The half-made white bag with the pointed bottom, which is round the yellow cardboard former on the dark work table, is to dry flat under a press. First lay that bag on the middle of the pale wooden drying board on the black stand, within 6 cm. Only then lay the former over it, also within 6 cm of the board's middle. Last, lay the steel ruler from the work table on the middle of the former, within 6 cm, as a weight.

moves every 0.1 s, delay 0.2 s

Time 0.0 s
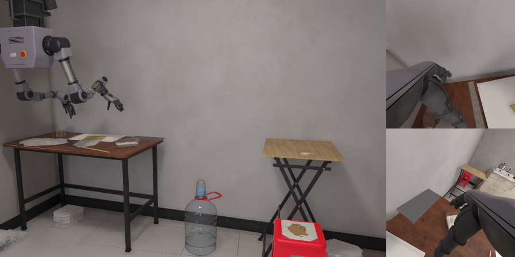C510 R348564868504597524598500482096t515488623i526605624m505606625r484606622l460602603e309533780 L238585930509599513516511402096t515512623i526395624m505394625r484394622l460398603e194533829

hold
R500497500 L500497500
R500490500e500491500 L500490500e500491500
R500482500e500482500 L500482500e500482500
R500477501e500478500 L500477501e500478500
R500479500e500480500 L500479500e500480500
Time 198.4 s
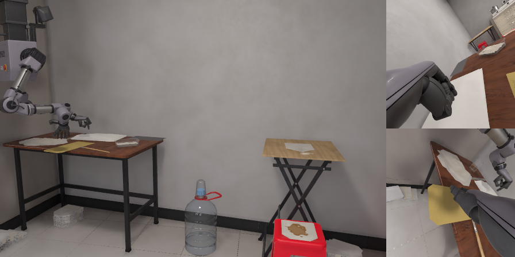C510 R275612781504600492453509588029t555604574i530643597m505653602r480644598l456622586e228542715 L284607896546588507413547486000t521456580i520455624m505456574r489460566l473462560e190555832

Rt503498501i500499502
Rt519481512i499491510m500494506r501492508l500499501
Rt521453530i498480518m500480516r505453523l504481514
Rt499425543i497473520m500464520r508410505l513438514
Rt455412538i497475516m500464515r507413464l516421482
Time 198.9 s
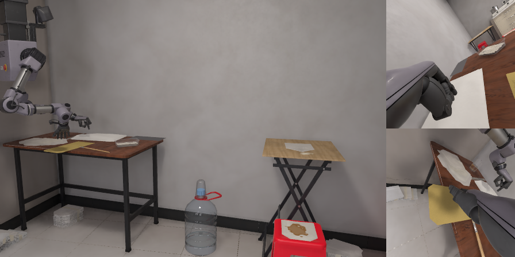C510 R275612781504600492453509588035t568593581i530637604m505649606r481638604l456620587e228542715 L284607896546588507413547486000t521456580i520453625m505456574r489460566l473462560e190555832

Rt446432519i498482509m500477507r503450449l511445461
Rt461463503m500489502l503481464
Rt484483497r500498490
Rt490493498r500500495l500499495
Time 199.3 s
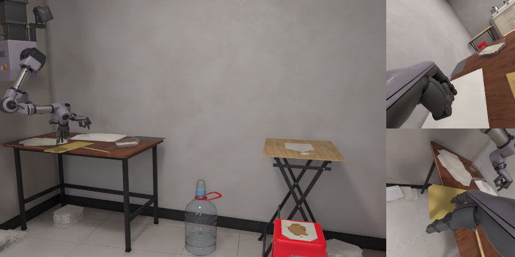C510 R275612781504600492453509588095t529498626i526607623m505609625r489540574l473539569e228542715 L284607896546588507413547486000t521456580i520453625m505456574r489460566l473462560e190555832

hold
Rl500500499
R501500499499502502500t498502501i499493502m500498500l500500499
R505500497497510508500t499506501i499490501m500494500
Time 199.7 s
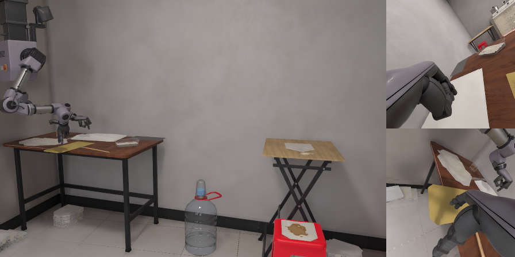C510 R275612781504600492453509588096t516488623i526606624m505607625r489540566l473537560e228542715 L284607896546588507413547486000t521456580i520453625m505456574r489460566l473462560e190555832

R509501494495518513500t500508501i499488501m500491500
R510501492493521516500t500510501i499490500m500490500
R509501492493522516500t500510500i499490500m500490500
R509501493493522516500t500510500i499490500m500490500
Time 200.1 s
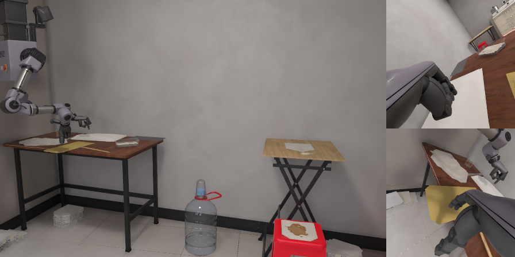C510 R277613779489599487468509594086t515495624i525593626m505599625r489540566l473537559e238542710 L284607896546588507413547486000t521456580i520453625m505456574r489460566l473462560e190555832

R510502493492522516500t500510500i499490500m500489500
R510502492492521517500t500511500i499490500m500489500
R509502492492521516500t500511500i499490500m500489500
R509504493491522516500t500510500i500495500m500489500
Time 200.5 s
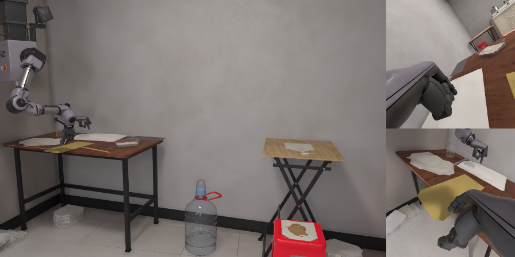C510 R280613776460590484498516599059t515508625i523580626m505585625r489540566l473537559e250539704 L284607896546588507413547486000t521456580i520453625m505456574r489460566l473462560e190555832

R508505495491522515500t500510500i499495500m500490500
R508506495491521515500t500503500i500496500m500495500
R508506494491521515500t500503500m500497500
R508506495491521515500t500502499i500498499
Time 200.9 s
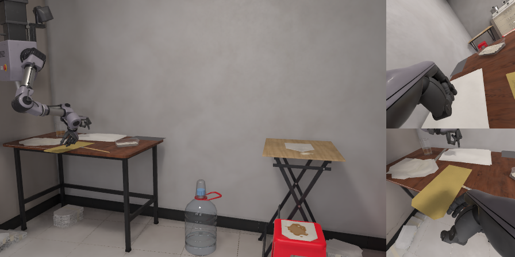C510 R282614773435576490524532592035t515521625i523572626m505572625r489540566l473537559e258538702 L284607896546588507413547486000t521456580i520453625m505456574r489460566l473462560e190555832

R507506495490520515500t500510498i500495499m500495499r500500498l500500498
R507507495490521516500t500502500i500501500m500499500r500500499l500501500
R506507495490521515500t500504500i500498500m500497499l500501500
R505508496489521515500t500497501i500502501m500502501r500500501l500500501
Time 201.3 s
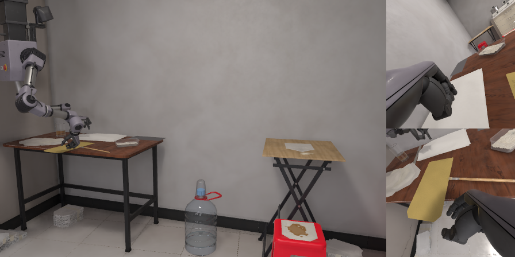C510 R285616772418558504540552575025t515527623i522567625m505568625r489540565l473538558e263537702 L284607896546588507413547486000t521456580i520453625m505456574r489460566l473462560e190555832

R503509497489521515500m500502500
R502511498489521515500i500502500
R501511499489521514500
R501511500489521514500
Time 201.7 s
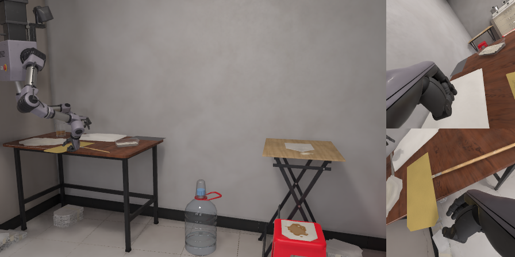C510 R287619771411540524546573550029t515525624i522569626m505569625r489540566l473538559e265538703 L284607896546588507413547486000t521456580i520453625m505456574r489460566l473462560e190555832

R500511500489521514500
R498510501489521514500
R496510502489521514500
R493511504489520514500
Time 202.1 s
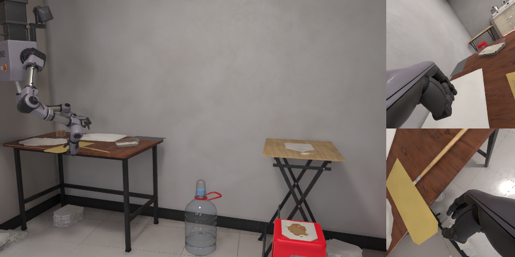C510 R287624772416526547540589522030t515525624i522569625m505570625r489540566l473538559e263539705 L284607896546588507413547486000t521456580i520453625m505456574r489460566l473462560e190555832

R491511506489521515500
R490510508489521514500
R489509508490519513500
R493505505494511508500
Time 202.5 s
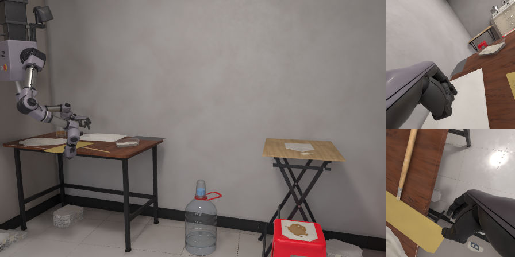C510 R284628775429518568522598496030t515525624i522569625m505570625r489540566l473538559e258542707 L284607896546588507413547486000t521456580i520453625m505456574r489460566l473462560e190555832

hold
R501500500 L501500500
hold
R498500502
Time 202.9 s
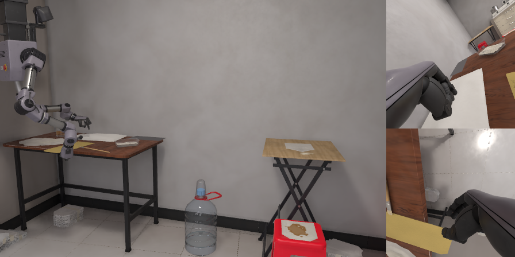C510 R282630777437517576511598486030t515525624i522569625m505570625r489540566l473538559e256542708 L284607896546588507413547486000t521456580i520453625m505456574r489460566l473462560e190555832

R493500509
R487501515
R484501518
R485501518
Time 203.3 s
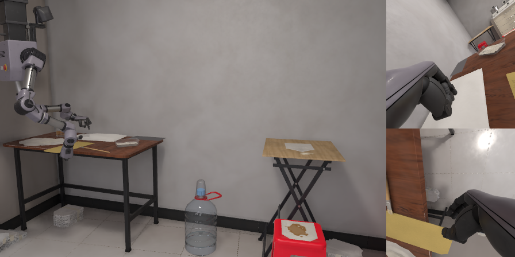C510 R280630779437518576511598486030t515525624i522569625m505570625r489540566l473538559e253544710 L284607896546588507413547486000t521456580i520453625m505456574r489460566l473462560e190555832

R487501516
R488501515
R490501511
R493501507
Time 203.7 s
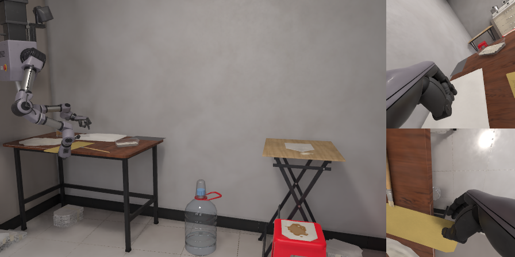C510 R274630786437517576511598486030t515525624i522569625m505570625r489540566l473538559e246546715 L284607896546588507413547486000t521456580i520453625m505456574r489460566l473462560e190555832

R497500503
hold
hold
Rt500501500
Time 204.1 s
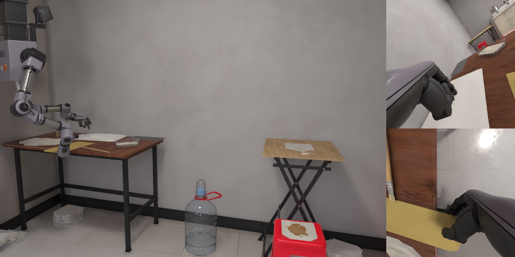C510 R271630789437518576511598486030t515525624i522569625m505570625r489540566l473538559e244547717 L284607896546588507413547486000t521456580i520453625m505456574r489460566l473462560e190555832

Rt500504500i500497500m500497500
Rt500505500i500495500m500496500
Rt500505500m500496500
Rt500504500i500495500m500496500
Rt500504500i500495500m500496500
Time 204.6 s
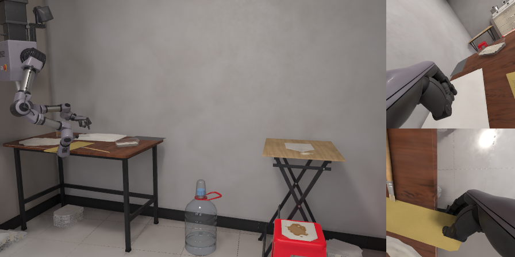C510 R271630789437517576511598486021t515529624i522565625m505566625r489540566l473538559e244547717 L284607896546588507413547486000t521456580i520453625m505456574r489460566l473462560e190555832

Rt500504500i500495500m500496500
Rt500504500i500495500m500496500
Rt500504500i500495500m500496500
Rt500504500i500495500m500496500
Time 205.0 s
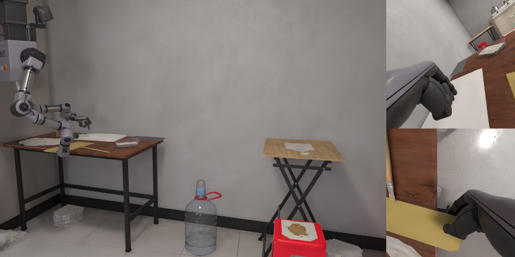C510 R271630789437518576511598486011t515534624i522559625m505561625r489540566l473538559e244547717 L284607896546588507413547486000t521456580i520453625m505456574r489460566l473462560e190555832

Rt500505500i499495500m500496500
Rt500505500i499494500m500496500
Rt500505500m500495500
Rt500501500i500498499m500495500
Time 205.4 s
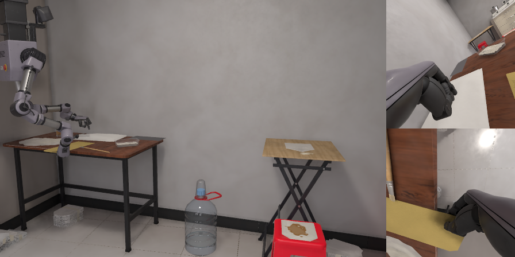C510 R271630789437518576511598486000t515539625i521554626m505556625r489540566l473538559e244547717 L284607896546588507413547486000t521456580i520453625m505456574r489460566l473462560e190555832

Rt500503499i500496499m500500499
Rt501516494i499491497m500496497r500500499l500500499
Rt503527488i499485494m500491494r500500497l500500497
Rt504532484i498481491m500487493
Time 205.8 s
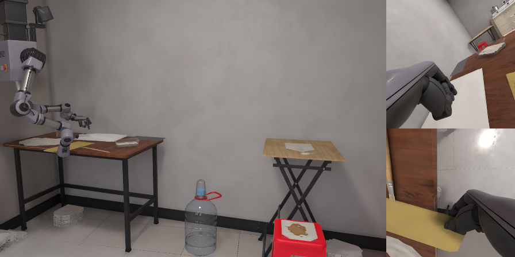C510 R271630789437518576511598486000t515541625i521552626m505553625r489540566l473538559e244547717 L284607896546588507413547486000t521456580i520453625m505456574r489460566l473462560e190555832

Rr500500497l500500498
Rt505530485r500500497l500500498
Rl500500498
Rr500500497l500500498
hold
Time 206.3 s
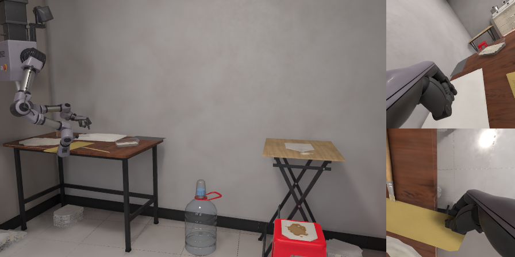C510 R271630789437517576511598486000t514542624i521552626m505553624r489540561l473538555e244547717 L284607896546588507413547486000t521456580i520453625m505456574r489460566l473462560e190555832

Rr500501497l500501498
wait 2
R495499502t506530485r500501499l500501498
R491497503501500500500
R491494503
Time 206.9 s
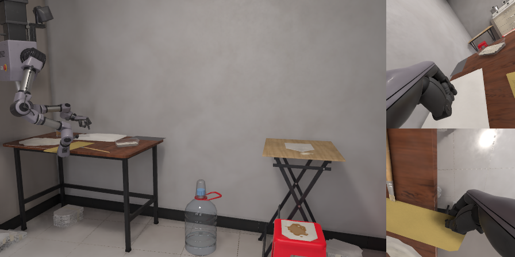C510 R271630789437518576511598486000t514542624i521552626m505553624r488541557l473539553e243547717 L284607896546588507413547486000t521456580i520453625m505456574r489460566l473462560e190555832

R495491502501500501500r500501499l500501499
R498489500502500502500
R500488500
R500488500502500501500
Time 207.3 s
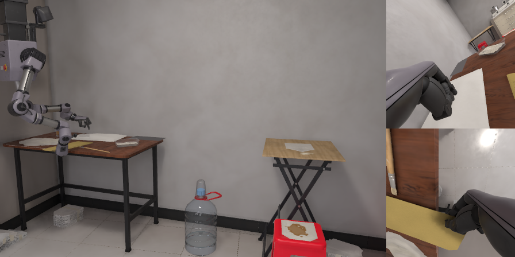C510 R268627790437516576510599488000t515542624i521552626m505552624r488542556l472540551e241546715 L284607896546588507413547486000t521456580i520453625m505456574r489460566l473462560e190555832

R500488500503500502500
R500488500
R500489500502500501500i498480491m500490495
R500493500
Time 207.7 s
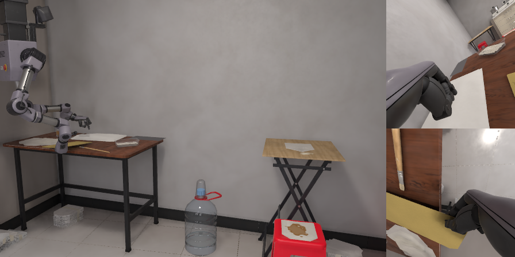C510 R268622790437512577508599491000t515542624i521552626m505552624r488543556l472540550e242544712 L284607896546588507413547486000t521456580i520453625m505456574r489460566l473462560e190555832

R500498500501500501500
hold
R500500500
hold
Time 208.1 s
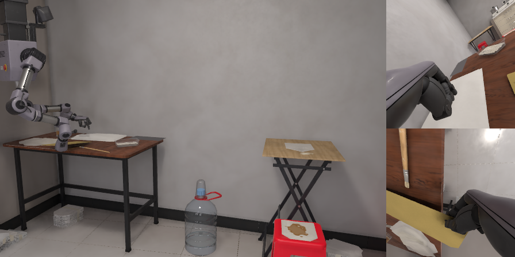C510 R268619790437510577507599492000t515542624i521552626m505552624r488543556l472540550e242543710 L284607896546588507413547486000t521456580i520453625m505456574r489460566l473462560e190555832

hold
hold
R501500499
hold
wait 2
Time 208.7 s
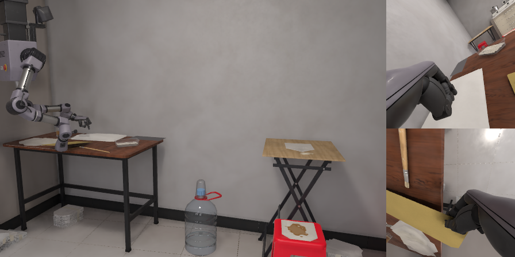C510 R268619790437510577507599493000t515542624i521552626m505552624r488543556l472540550e243543710 L284607896546588507413547486000t521456580i520453625m505456574r489460566l473462560e190555832

hold
R500495500e500495500 L500495500e500495500
R500487500e500487500 L500487500e500487500
R500480500e500481500 L500480500e500481499
R500475500e500478498 L500475500e500479498
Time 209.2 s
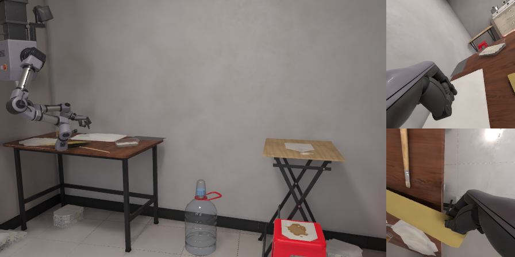C510 R268617790437510577507599492000t515542624i521552626m505552624r488543556l472540550e243541710 L284604896546588507413547486000t521456580i520453625m505456574r489460566l473462560e190553832

R500475500e500478497 L500475500e501479498
R500478500e500479499 L500479500e500480499
R500480500e500480500 L500480500e500480500
R500484500e500482503 L500484500e500480501
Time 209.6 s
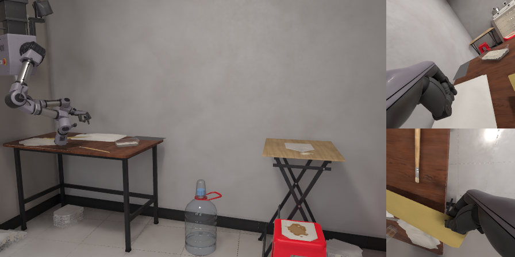C510 R268606790437510577507599492000t515542624i521552626m505552624r488543556l472540550e243531709 L284593896546588507413547486000t521456580i520453625m505456574r489460566l473462560e190544831

R500492500e500488505 L500492500e500485502
hold
hold
R500499500
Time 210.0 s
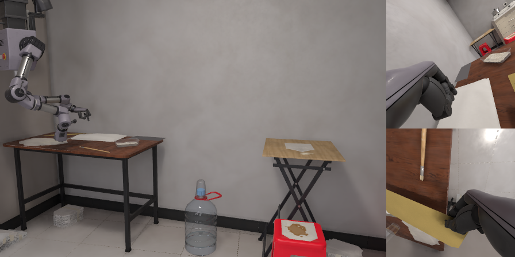C510 R268602790437510577507599493000t515542624i521552626m505552624r488543556l472540550e243525710 L284589896546588507413547486000t521456580i520453625m505456574r489460566l473462560e190538832

Ri498479490m500492495
R501499500
R514496501
R530492503500502500500
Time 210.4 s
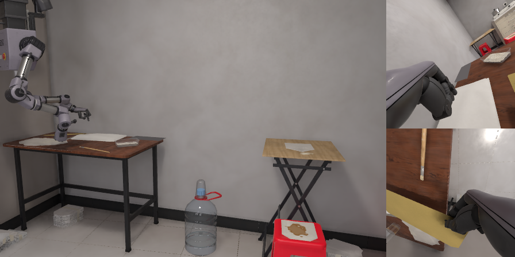C510 R268602790437510577507599492000t515542624i521552626m505552624r488543556l472540550e243526710 L284589896546588507413547486000t521456580i520453625m505456574r489460566l473462560e190538832

R540489505501503500500
R541489505501503500500
R541489505501503501500
R540489506501503501500
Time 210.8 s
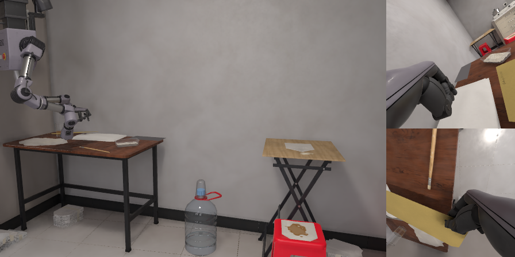C510 R284598792439510579506600493000t515542624i521552626m505552624r488543556l472540550e255525709 L284589896546588507413547486000t521456580i520453625m505456574r489460566l473462560e190538832

R539489508500503500500
R537489512500503500500
R536489517501503500500
R534489520501503500500m500492497
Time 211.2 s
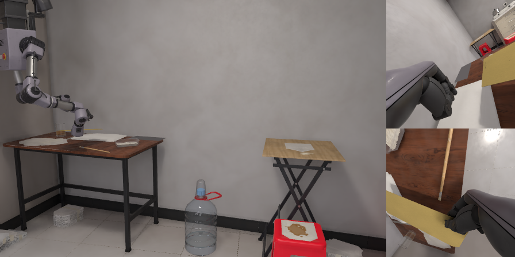C510 R301593796443509582505600493000t515542624i521552626m505552624r488543556l472540550e268525711 L284589896546588507413547486000t521456580i520453625m505456574r489460566l473462560e190538832

R533489523501503500500
R532489524501502500500
R532489526500502501500
R530489524500503501500
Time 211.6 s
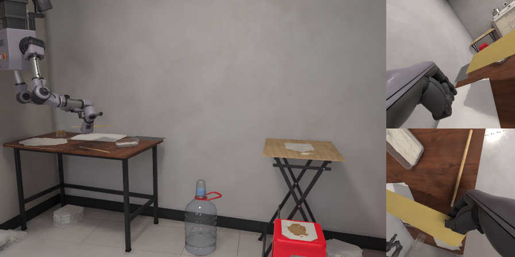C510 R316588806446507584505600494000t515542624i521552626m505552624r488543556l472540550e277528721 L284589896546588507413547486000t521456580i520453625m505456574r489460566l473462560e190538832

R520493517
R507497507
hold
hold
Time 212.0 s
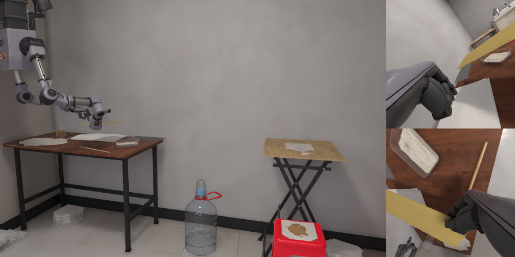C510 R325585813448507585503600494000t515542624i521552626m505552624r488543556l472540550e283529728 L284589896546588507413547486000t521456580i520453625m505456574r489460566l473462560e190538832

hold
B501497501
B504491501
B507483502
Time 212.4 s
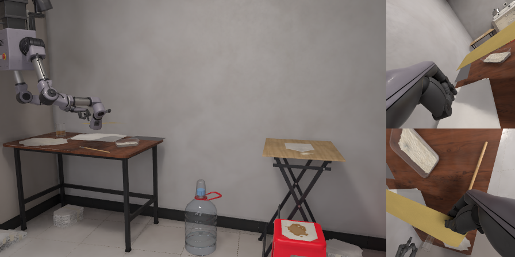C510 R325585813448507585503600494000t515542624i521552626m505552624r488543556l472540550e283529728 L284589896546588507413547486000t521456580i520453625m505456574r489460566l473462560e190538832

B510476503
B513469503
B515463504
B518457505
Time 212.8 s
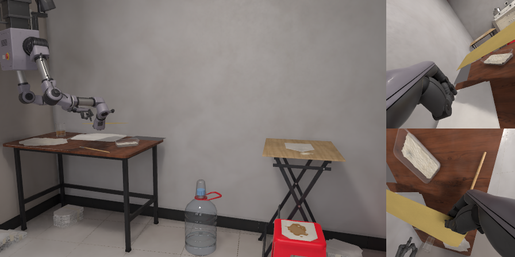C510 R334585810447507585504600494000t515542624i521552626m505552624r488543556l472540550e293529725 L293589892546588508413547486000t521456580i520453625m505456574r489460566l473462560e200538828

B521451505
B522448506
B524443507
B525440507
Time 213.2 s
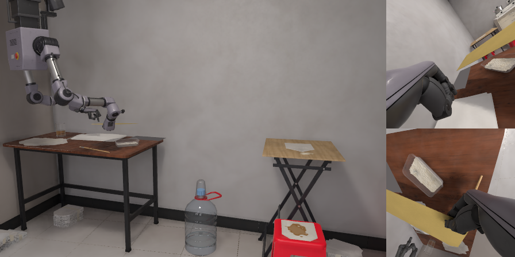C510 R355585804446507584504600494000t515542624i521552626m505552624r488543556l472540550e316529718 L313589885546588508413547484000t521456580i520453625m505456574r489460566l473462560e220538819

B526438507
B527436507
B528435507
B528434507
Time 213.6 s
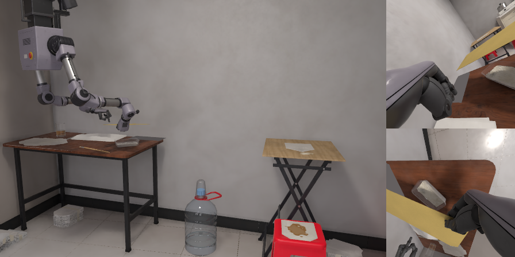C510 R382585796444507583504600494000t515542624i521552626m505552624r488543556l472540550e344529709 L338589876546588509414547482000t521456580i520453625m505456574r489460566l473462560e247538808

B526437507
B526439507
B525442507
B523446506
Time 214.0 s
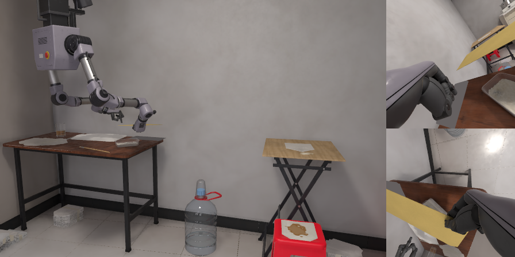C510 R410585788442507581504600494000t515542624i521552626m505552624r488543556l472540550e374529701 L364589868546588510414547481000t521456580i520453625m505456574r489460566l473462560e275538798

B521450505
R498501500 B519454505
B517461505
B514468504
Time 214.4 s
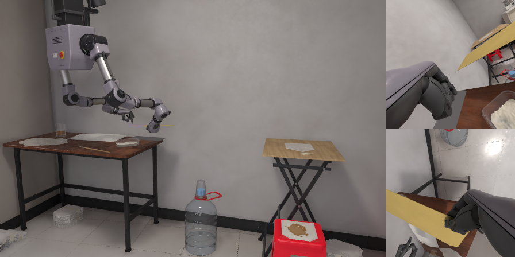C510 R434585783441507580504600494000t515542624i521552626m505552624r488543556l472540550e399529695 L386589862546588511414547479000t521456580i520453625m505456574r489460566l473462560e297538790

B511474503
B508480502
B505488501
B502495501
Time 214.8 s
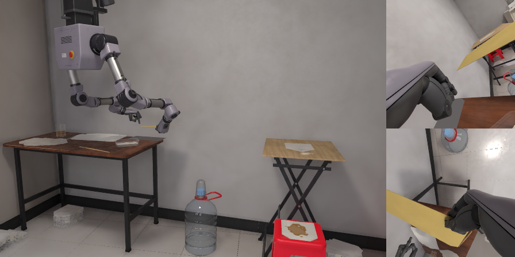C510 R446585780440507580504600494000t515542624i521552626m505552625r488543556l472540550e412529692 L398589859546588512415547478000t521456580i520453625m505456574r489460566l473462560e309538786

B501496501
B503490501
B506481502
B508473503
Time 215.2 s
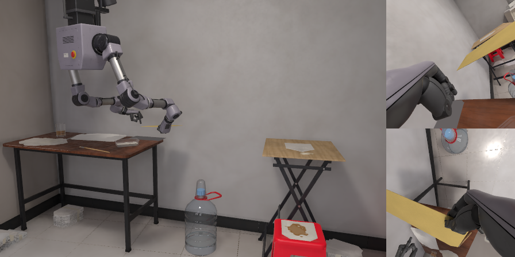C510 R448585780440507580504600494000t515542624i521552626m505552624r488543556l472540550e415529691 L399589858545588512414547478000t521456580i520453625m505456574r489460566l473462560e312538785

B511466504
B513460504
B514454505
B516448506
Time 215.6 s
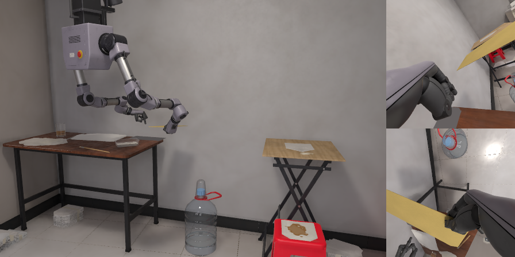C510 R462585775439507579504600494000t515542624i521552626m505552624r488543556l472540550e429529686 L412589853545588512415547477000t521456580i520453625m505456574r489460566l473462560e326538779

B518443507
B519440507
B520438507
Rt506531484i498478490m500493496 B521435507
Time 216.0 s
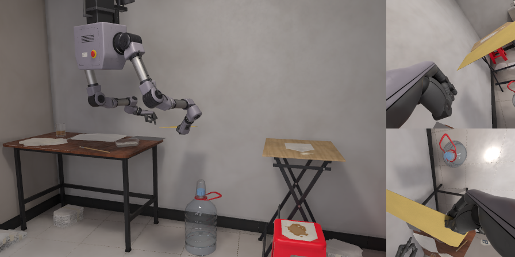C510 R485585769438507578504600494000t515542624i521552626m505552625r488543556l472540550e454529679 L434589845545588513415547475000t521456580i520453625m505456574r489460566l473462560e349538770

B521434508
B521434508
B521434507
B521435507
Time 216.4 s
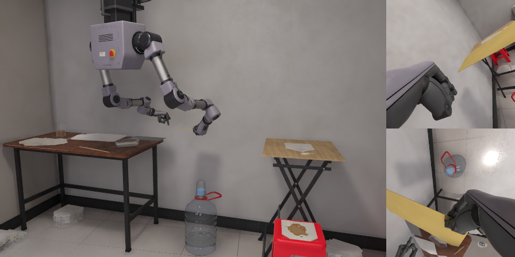C510 R513585761436507576505600494000t515542624i521552626m505552624r488543556l472540550e484529671 L460589836545588514416547473000t521456580i520453625m505456574r489460566l473462560e376538759

B520437507
B519441507
B517446507
B516451506
